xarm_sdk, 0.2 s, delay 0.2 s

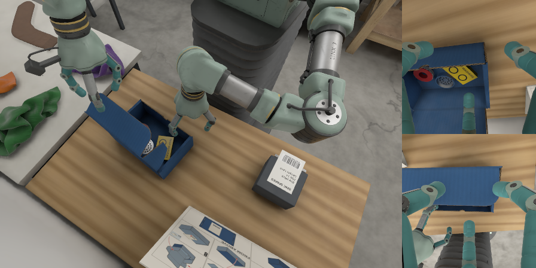R 609 -83 297, 24 10 -97, -53 -82 -21, 68, tips 0 -42 147, 36 21 147, -36 21 147. L 472 66 118, 9 -8 -99, -32 94 -10, 98, tips 0 57 147, 50 -28 146, -49 -28 147. Base. Camera 711 298 731, -33 -26 -90, -60 80 -1
right.set_servo_cartesian([608.9, -83.3, 297.3, -167.6, -8.2, -34.7])
right.set_gripper_position(408)
right.move_thumb(0.0, -42.2, 146.6)
right.move_index(36.3, 21.3, 146.9)
right.move_middle(-36.3, 21.4, 146.9)
left.set_servo_cartesian([471.8, 66.3, 118.0, -174.1, 3.6, -160.6])
left.set_gripper_position(587)
left.move_thumb(0.0, 57.1, 146.8)
left.move_index(49.8, -28.5, 146.5)
left.move_middle(-49.2, -28.5, 146.9)
base.move(0.0, 0.0, 0.0)

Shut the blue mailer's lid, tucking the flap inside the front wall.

right.set_servo_cartesian([652.3, -55.9, 294.1, -172.9, -11.6, -32.9])
right.move_index(36.3, 21.2, 146.8)
right.move_middle(-36.3, 21.5, 146.9)
left.set_servo_cartesian([492.6, 158.2, 116.7, -165.5, 0.8, -176.7])
left.set_gripper_position(588)
left.move_thumb(0.0, 57.3, 146.7)
left.move_index(50.0, -28.8, 146.6)
left.move_middle(-49.5, -28.6, 146.9)
base.move(0.1, 0.2, 0.0)
